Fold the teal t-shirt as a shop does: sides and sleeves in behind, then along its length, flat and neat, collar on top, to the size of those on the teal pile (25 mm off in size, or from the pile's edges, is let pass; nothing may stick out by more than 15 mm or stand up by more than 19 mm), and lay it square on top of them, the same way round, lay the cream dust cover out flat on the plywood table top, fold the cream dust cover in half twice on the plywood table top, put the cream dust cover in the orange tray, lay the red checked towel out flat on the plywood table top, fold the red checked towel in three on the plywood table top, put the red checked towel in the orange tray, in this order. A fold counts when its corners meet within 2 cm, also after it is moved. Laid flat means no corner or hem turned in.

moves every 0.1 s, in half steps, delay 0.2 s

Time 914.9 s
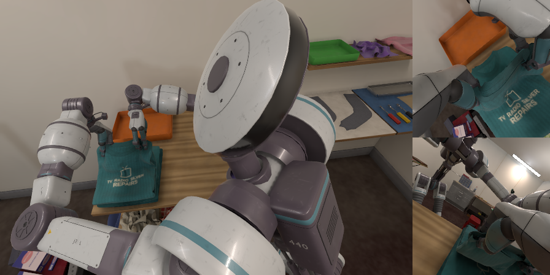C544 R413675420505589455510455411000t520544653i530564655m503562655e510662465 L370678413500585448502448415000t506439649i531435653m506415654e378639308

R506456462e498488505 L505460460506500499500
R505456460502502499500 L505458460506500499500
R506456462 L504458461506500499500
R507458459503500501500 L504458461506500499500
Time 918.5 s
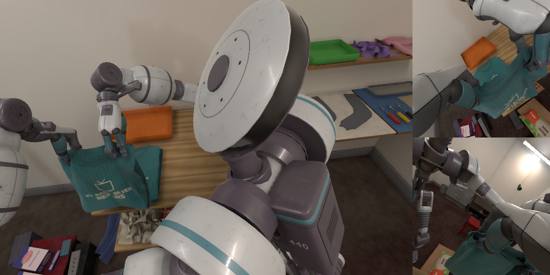C544 R419629370504595469511469405000t520544653i530564655m503562655e490642463 L376634365500596472502472404000t506439649i531435653m506414654e374629257

R501518502 L498518501
R502522503e512508505 L499522503
R499524507497500499500e515510506 L499524507499498498500
R499522514496500500500e516514505 L499522514497498499500
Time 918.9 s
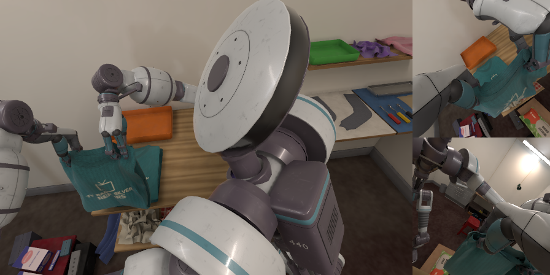C544 R419631370503595469510469405000t520544653i530564655m503562655e492644463 L376636365500596472502472404000t506439649i531435653m506414654e375630256

R498522524496500500500 L497520523496500500500
R497520531496500500500 L498520529496502500500t519471487i498518491m500511496
R497520536 L497518531496502500500t518474490i498516493m500510497
R497520536497500499500 L497518531496500500500t518480494i499512495m500508498
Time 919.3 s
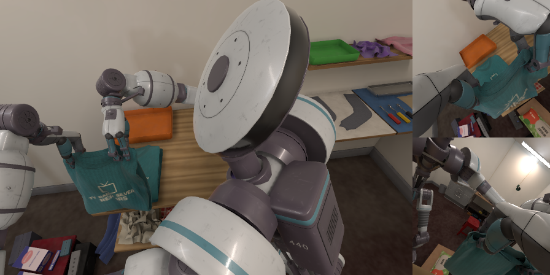C544 R418636373503594467510467406000t520544653i530564655m503562655e495647464 L376641368501595470502470405000t506439649i531435653m506414654e374632260

R498520533497500499500 L495518528496500500500t518484496i501511496m501506498
R498522529495500498500 L496520525t518480493i500513494m501508497
R499522526 L496522525497500499500t519476491i500516493m501510497
R497522527497500499500 L496522525496500500500t519473489i499518492m500511497
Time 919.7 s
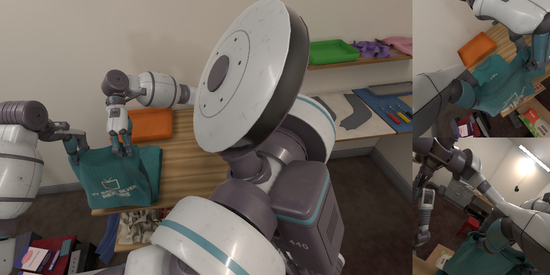C544 R418640380504593464510464407000t520544653i530564655m503562655e499651465 L375645374501594467502467406000t505439649i530434654m506414654e374633267

R498522529497500499500 L497520527t519470486i499520491m500512496
R498524529497500499500 L497520527497500502500t519471487i498519491
R499524526497500499500 L498522524t520470487
R499522526497500499500 L497522523497500499500t523468486i504522490m501512496
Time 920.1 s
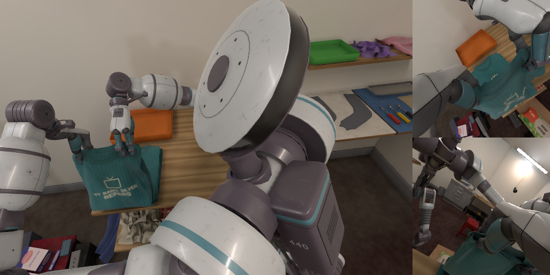C544 R417645386504592461510461408000t520544653i530564655m503562655e502654465 L374649380501593465502465407000t503439649i526434654m505414654e374634273

R497524527497500499500 L495524524497500499500
R497524527497500499500 L495524524496500500500
R497524527497500499500e515506506 L496524525
R497522527 L496522525496500500500e500500521
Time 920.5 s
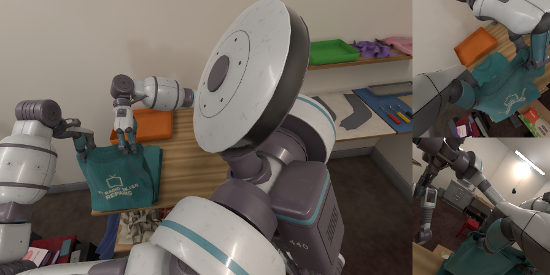C544 R416650391505591459510459409000t520544653i530564655m503562655e505656465 L374654385501593462502462407000t504439649i528435654m506415654e374636278

R499524526498500501500 L498522524
R498524524 L498520524496502500500
R499526526 L497524523496502500500
R497522527499500498500 L495524524496500500500
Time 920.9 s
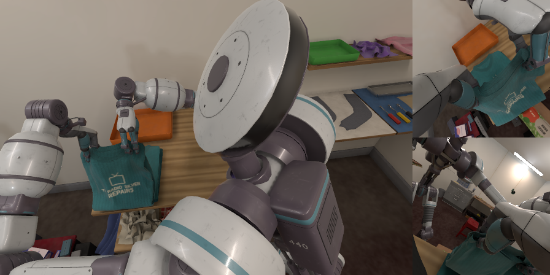C544 R416654396504590457510457410000t520544653i530564655m503562655e507658466 L373658390502591460502459409000t504439649i528435654m506415654e374636283

R497524527 L495524524
R498524524 L495524524496500500500
R498524524 L497524523
R498526524500500500500 L498524524496502500500
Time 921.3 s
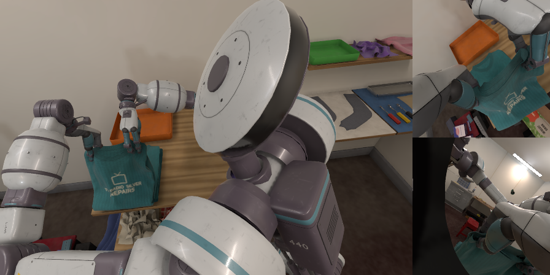C544 R415660401505590456510456411000t520544653i530564655m503562655e509659466 L372663394502590457502457410000t504439649i528435654m506415654e375638288

R499526526 L495524524496500500500
R499526526 L495524524496500500500
R499524526498502501500 L497524523497500502500
R498526524 L497524523497500502500
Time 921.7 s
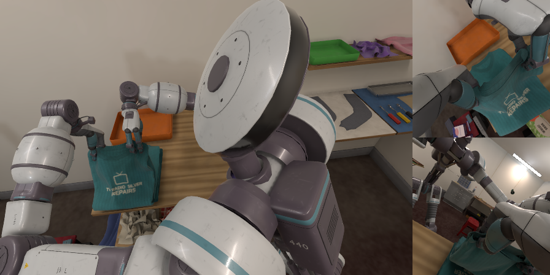C544 R415665406505590456510456411000t520544653i530564655m503562655e510661465 L372668399502588453502453412000t504439649i528435654m506415654e376639294

R498526524499500498500 L498524524496502500500
R498526524e504498503 L495524524496502500500
R498526524 L495526524496500500500
R498526524500500500500 L495524524494500501500
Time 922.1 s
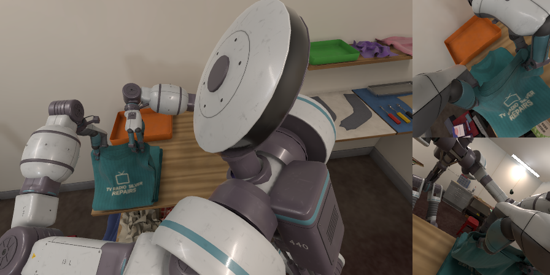C544 R414670411505589455509454412000t520544653i530564655m503562655e511662465 L372673404501587451502451413000t504439649i528435654m506415654e377640300

R498528524 L495524524493500499500
R498528524 L496524525493500499500
R498526524 L495526524494500501500
R497526523500500500500 L496526525494502501500
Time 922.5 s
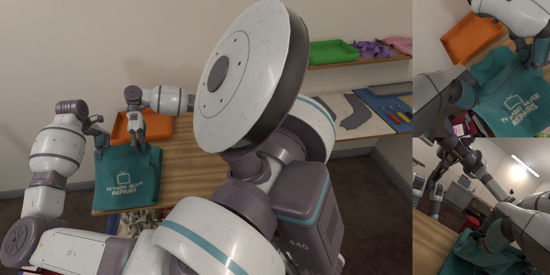C544 R413675416505589454509454412000t520544653i530564655m503562655e511663465 L371678408502585447502447415000t504439649i528435654m506415654e379640307

R497526523 L495526524494502501500
R499528523 L496526525493500499500
R499528523 L495526524493500499500
R498528524500500500500 L495524524494500501500e511494535
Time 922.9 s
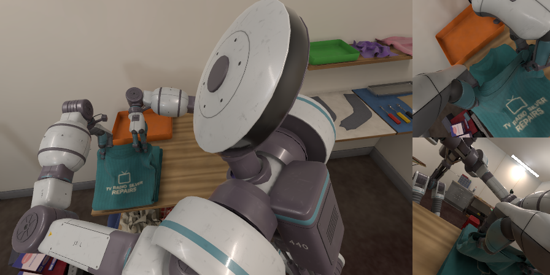C544 R413681420505588454510453412000t520544653i530564655m503562655e511664464 L370683413502582443502443418000t504439649i528435653m506415654e381641314

R497528523 L495526524494500501500e511494535
R497528523 L495526524494500501500
R497530520 L496528521491502500500
R497530520 L494526522491502500500
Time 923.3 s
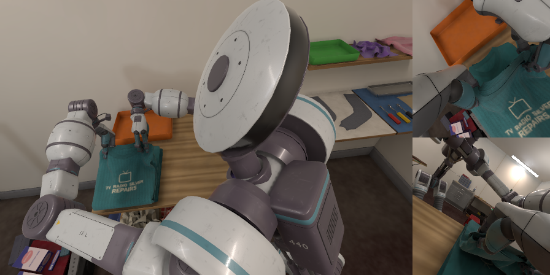C544 R412686425504588453510453412000t520544653i530564655m503562655e511665463 L369688418502579438502438421000t504439649i528435653m506415654e384640322

R497530520e497498499 L494528522489500501500
R497530520e496498500 L496528521489500501500
R496530521e495498498 L496526521488502500500
R496530521 L494526522488502500500
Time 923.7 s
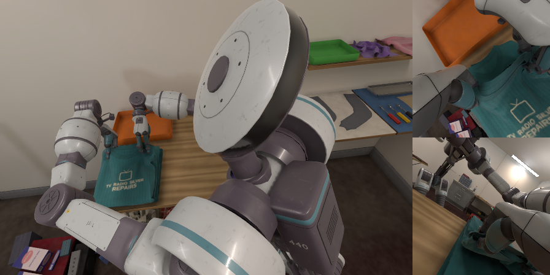C544 R411692429505588453510453412000t520544653i530564655m503562655e510665463 L369694422502574433502433426000t504439649i528435653m506415654e388640331

R497522523 L494520522491500500500
R498518522 L496518521494500501500
R499512519 L495512516
R498508513 L497508511498502501500
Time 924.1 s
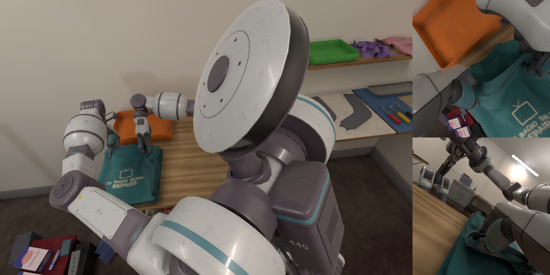C544 R410698433504588453510453412000t520544653i530564655m503562655e509666462 L368698427503569428502428431000t504439649i528435653m506415654e393639341

R499504507 L498504505
L498502501
hold
hold
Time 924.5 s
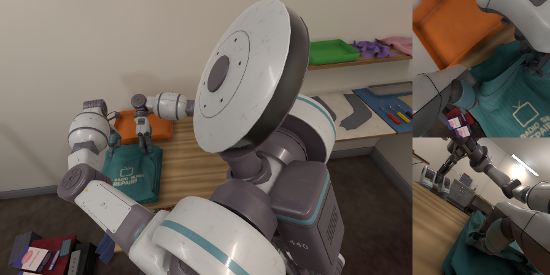C544 R410699435504588453510453412000t520544653i530564655m503562655e508666462 L367700429502568427502427432000t504439649i528435653m506415654e395639344

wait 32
R499500503t506539483i498472487 L498498501t521468486i500520490
R500498504t504528490i499484493m503495496 L497496504t519482493i501511494m500510497
R499498507t502507497i500504500m502508499 L498496505t516507501i500496499m500507499
R500498509t501494500i499509499m501515500 L501496506t514522503i499486501m499506500
R499496507t501491500i499514499m501515500 L501496506t516524503i498484502
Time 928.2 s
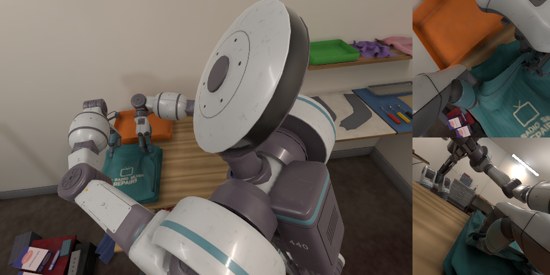C544 R410699436504588453510453412000t520545653i530565656m504564655e508665462 L367699429502568427502427432000t507440650i532436653m506415654e395638344

R500496504t501490501i500515498m501512500 L501494506t512520502i498487502m500503501
R500496504t501494500i500510499m501505500 L500494504t504509501i498494501m500501500
R500496504t500499500i500502500m501500500 L498496505t499501500i500500501
Rt500501500i500498501m500498500 L499498503t497497500i501503500m500499500
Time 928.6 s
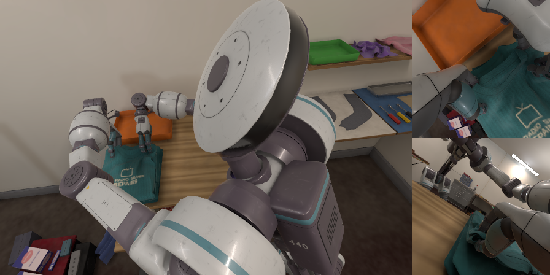C544 R410698437505588453509453412024t521536653i530580654m506581654e508665462 L367698430502568427502427432026t524466653i529419655m506421655e396637346

Lm500499500
R500500500499500498500
Ri500499500 Lt500499500
hold
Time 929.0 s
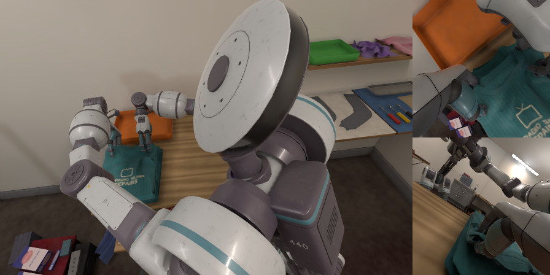C544 R410698438505588453509453412023t521536653i530580655m506580654e508665462 L367698431502568427501427432023t521464653i530421655m506421654e396637346

hold
hold
hold
L501498502
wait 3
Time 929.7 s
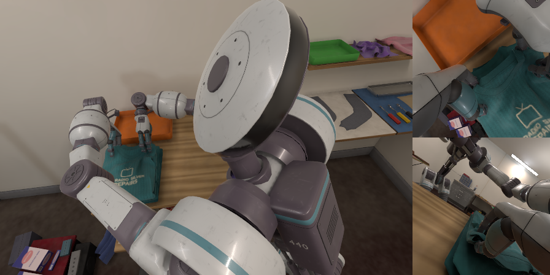C544 R410698438505588453509453412022t521536653i530579655m506579654e507665462 L367698431502568427502427432023t521464653i530421655m506421654e396637346

R497500504 L499500503
R498500508 L499500507
R499498514501500502500 L499498514
R499498519503500501500 L499498519
R498496522 L499498523
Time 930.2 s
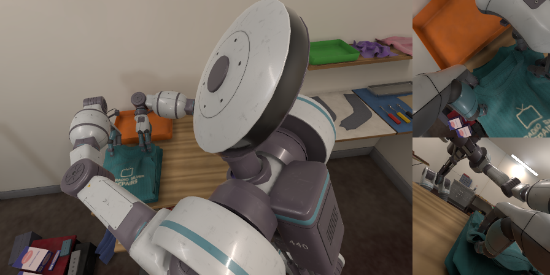C544 R410698439505588453509453412022t521536653i530579655m506579654e507664462 L367698432502568427502427432023t521464653i530421655m506421654e398636348

R498494524503500501500 L498498524e520476532
R499494526503500501500 L499496526503500501500e517474530
R498494529504502500500 L497492527505500502500e514476524
R497494527504502500500 L498494529507500501500e513478520
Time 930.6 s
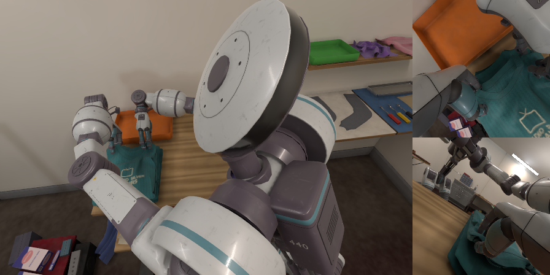C544 R409697443504589455510454412022t521536653i530579655m506579654e506662463 L367697436502568427501427432023t521464653i530421655m506421654e402632355

R498492529505502502500 L498492529509500500500e511476519
R499492526505500502500 L497490527509500500500
R499488523507502501500 L498488522510500501500
R499488514507502501500 L499488514512500500500
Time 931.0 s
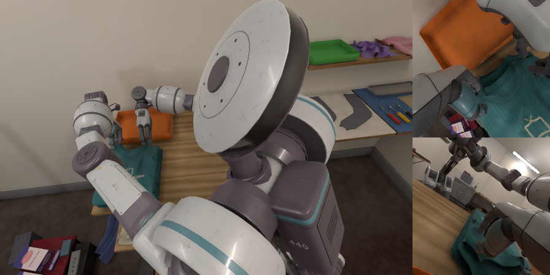C544 R409696449504590457509457410022t521536653i530579655m506579654e505659464 L366696442502572430502430428023t521464653i530421655m506421654e405628359

R499486510509502500500 L498484508513500499500
R499482503510502501500 L497480504514500501500
R501478502512504500500 L501478502514500501500
R502474503512506500500 L500474500516500500500
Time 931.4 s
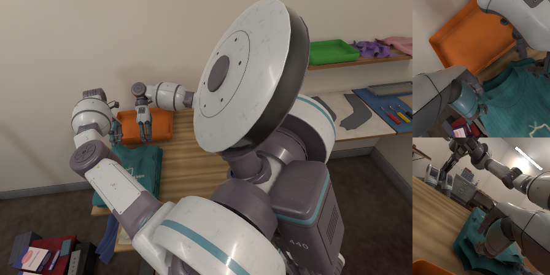C544 R409693452503592462508462408022t521536653i530579655m506579654e505657465 L366693446502577436502436423023t521464653i530421655m506421654e401627355

R501470502512504500500e513480515 L501470502516500500500
R500472500510504501500e512480514 L500470500513500499500
R500474500510502501500 L502474499512500498500
R500480500505502502500 L499480498511500499500
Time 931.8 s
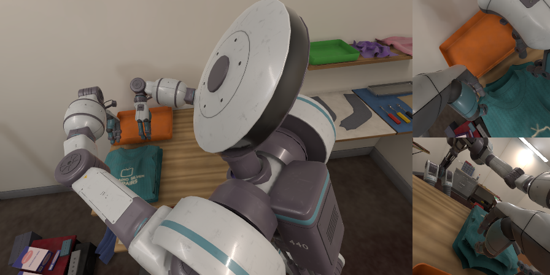C544 R409688453502595470505470405022t521536653i530579655m506579654e508653468 L366688446501583445502445417023t521464653i530421655m506421654e394628346

R500486500504502500500 L499486498
R500492500
L501496502502500499500
hold
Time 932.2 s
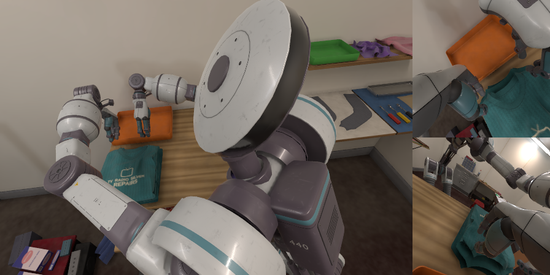C544 R409684453501597474504474403022t521536653i530579655m506579654e509652469 L366684446501586450502450414023t521464653i530421655m506421654e392627343

hold
R503496498500504500500t500499500i500502500m500502500 L501498497t500502500i500498500m500498500
R507492496503512501500t500495500i500506500m500505500 L500496496t500505500i500494500m500494500
R512484493504520500500t500492500i500509500m500509500 L498492492503498501500t500509500i500491500m500491500
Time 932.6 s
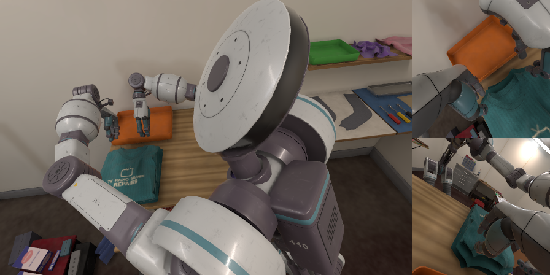C544 R409684453501597474503474403022t521536653i530579655m506579654e510652469 L366684446501587450502450413023t521464653i530421655m506420654e391627342

R517478490506526499500t500489500i500510500m500510500 L499486489t500511500i500489500m500490500
R521474488508530498500t500491500i500509500m500509500 L497484486504496500500t500509500i500491500m500492500e483492473
R523472487508534498500 L497482486504496500500m500495500
R523474487508538498500e572490522 L496484484504496500500
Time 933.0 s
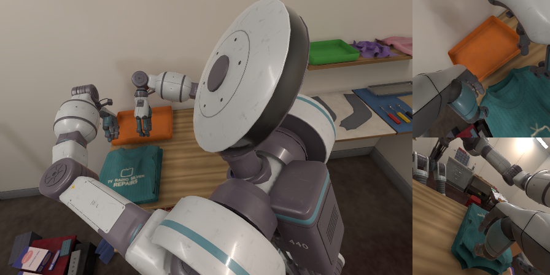C544 R411681452498598478489478403041t521527653i530589655m506589654e519652472 L366682445501588452503452413043t521473653i530410655m506410654e389627338

R524476486508538498500e574488521 L497484483504498500500
R523480485509538500500e570486518 L496486481504498500500
R523482485509538500500 L495488482504496500500
R523488485508536498500 L494490481504496500500
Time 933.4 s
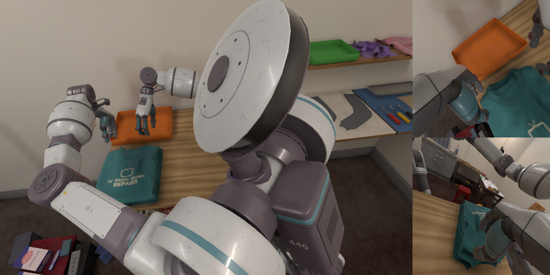C544 R416675450496599486463486408049t521523653i530593655m506593654e533650476 L365679442502589455505455411050t521477653i530407655m506407654e385626332

R522492486506536499500 L494492481504496500500
R521498484503538498500 L495494480504498500500
R521498484502538499500 L495494480
R522500486502538499500 L494494478503498501500
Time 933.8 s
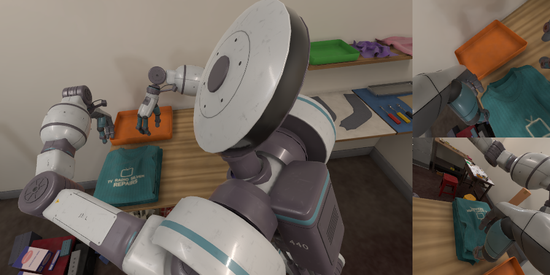C544 R420673447495600493440492420049t521523653i530593655m506593654e545647478 L364677438503591458507458410050t521477653i530407655m506407654e382627326

R523500485502538499500 L494494478503498501500
R522500483499538498500e550482504 L493498476503498501500
R521500481499538498500 L494496478503498498500
R521500484501538497500 L492496477503498498500
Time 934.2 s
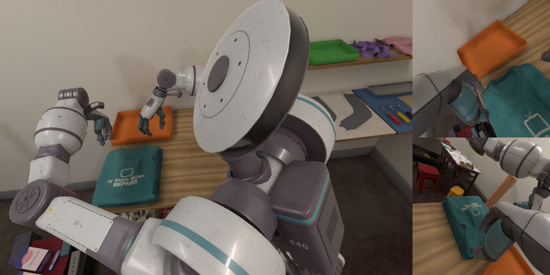C544 R425673444495600496421494439049t521523653i530593655m506593654e556645479 L363676434503592460508460409050t521477653i530407655m506407654e380628320

R521500484502538499500 L492496477503498501500
R520500482502538499500 L493496474503498501500
R521500481501538497500 L493496474503498501500
R519498480501538497500 L493496474503498498500
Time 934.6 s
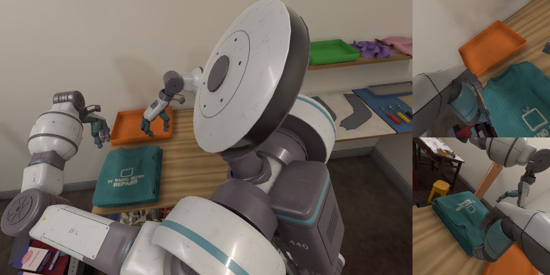C544 R429673441496600498407496463049t521523653i530593655m506593654e563642479 L361675429503592462510462408050t521477653i530407655m506407654e378629314

R520498482501538497500 L493498474502498499500
R520500482501538497500 L493500476503498501500
R520502482503538496500 L495500475503498501500e491498468
R518502483501538497500 L495500475504498500500
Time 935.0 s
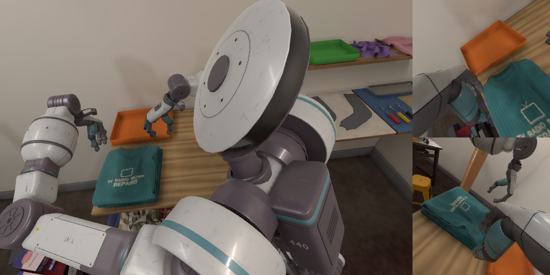C544 R433673437498600499401498489049t521523653i530593655m506593654e566642479 L360675424504593464511464407050t521477653i530407655m506407654e376630308

R515500482502540499500e492502502 L493498476
R516500484500540500500 L493502476502498499500
R516500484500538500500 L494500478503498501500
R518500483500538500500 L493500476
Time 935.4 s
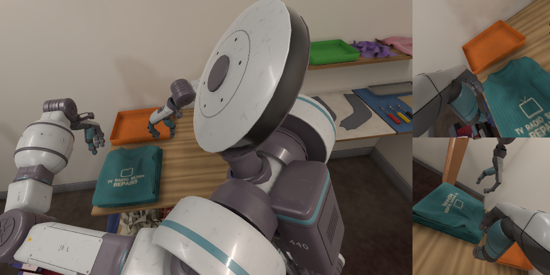C544 R437673433499600500401499517049t521523653i530593655m506593654e565642479 L359675419504594467512466407050t521477653i530407655m506407654e375630302

R517502481502538499500 L496498477504500500500
R515504482502538499500 L493498476
R515506482502538499500 L493500476503498501500
R515506482499538498500 L496502477503498501500
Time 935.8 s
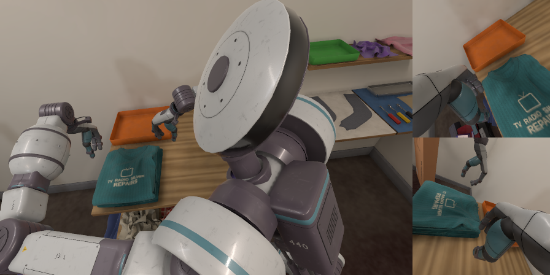C544 R440673430499600500410499543049t521523653i530593655m506593654e560646479 L358674414504595469513469406050t521477653i530407655m506407654e374631295

R515506482499538498500e454520496 L496502477
R515506482501538497500e449520494 L496500477503498498500
R515506482502538499500e447522491 L493500476504498500500
R514508483502538499500e446512494 L495500475
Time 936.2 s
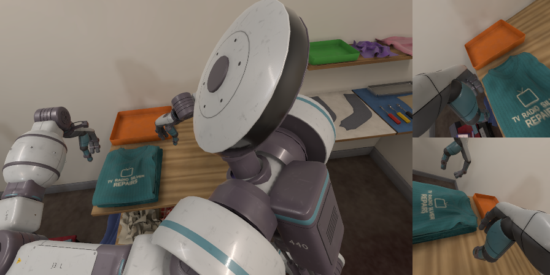C544 R443675427499600500425500566049t521523653i530593655m506593654e552650478 L357674410504595471514470406050t521477653i530407655m506407654e374632290

R514510483501538497500e444496499 L496500477503500501500
R512508484501534497500e448470509 L495498480
R510506485499528498500e454438517 L497500483502498499500
R508504489499522498500e463424521 L498500488502498499500
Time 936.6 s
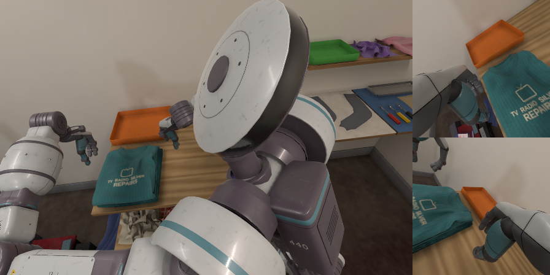C544 R446676424499600500445499584049t521523653i530593655m506593654e543650477 L356674405504596473515473405050t521477653i530407655m506407654e373633284

R506502494499518498500e470432517 L499500489
R505502497e482458508 L499500494
R503502501499504498500e496482505
hold
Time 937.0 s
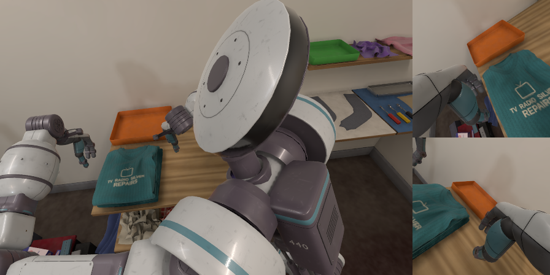C544 R448677421499600500459499591049t521523653i530593655m506593654e537637481 L355674402504596474516474405050t521477653i530407655m506407654e373633281

R500500500
Rt500503500i500499500m500499500
R494500501502496499500t500507500i500495500m500496500
R488502507502492499500t500510500i500492500m500492500e503482505
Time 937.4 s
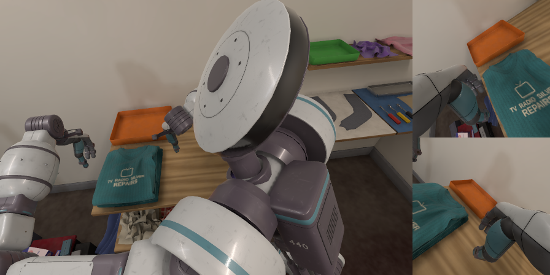C544 R448677421500600500459500591049t521523653i530593655m506593654e537637481 L355674402504596474516474405050t521477653i530407655m506407654e373633281

R479506512500486500500t500511500i500490500m500490500e509466509
R471508514498482501500t500504500i500495500m500490500e516468507
R465512515500476500500t500503500i500495500m500495500e517480506
R460514518500472500500i500498500m500500499
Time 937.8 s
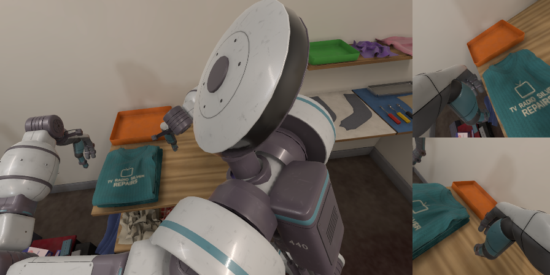C544 R445678423500600501453500588029t521534653i530584655m506584654e538632482 L355675402504596474516474405050t521477653i530407655m506407654e373633281

R458516519500470500500t501512497i500491498m500498499
R456516520498470501500t500501500i500498500m500498500
R458518519498470501500t501507498i500495499m500498500e521510500
R460520518499470503500t500495501i500502501m500501501e520514498
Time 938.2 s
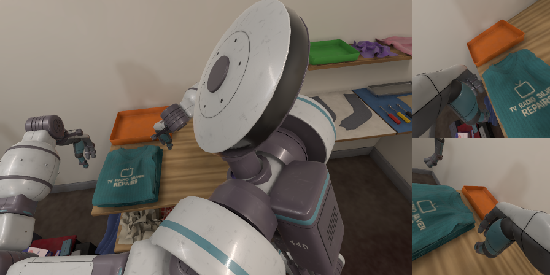C544 R437680427501600501437500578018t522540652i530578654m506580654e541631482 L355675402504596474516474405050t521477653i530407655m506407654e373633281

R460520518501470502500t500497501m500500501
R459520516499470503500
R457522517498470501500m500499500
R455522518499468503500
